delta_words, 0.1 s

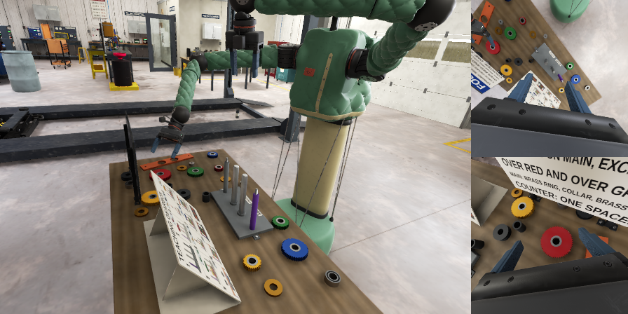R -311 517 1079, -30 73 -61, -89 0 45, 110. L 36 104 858, 8 99 14, 87 0 -48, 64. Base. Camera 1395, 3 43 90, 100 -6 0

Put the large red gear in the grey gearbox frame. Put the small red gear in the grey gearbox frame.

R left 11 down 35 near 6 tipnear 4 ccw 4 tipleft 2 L left 8 down 43 away 30 tipaway 4 ccw 6 tipright 2 B500500500
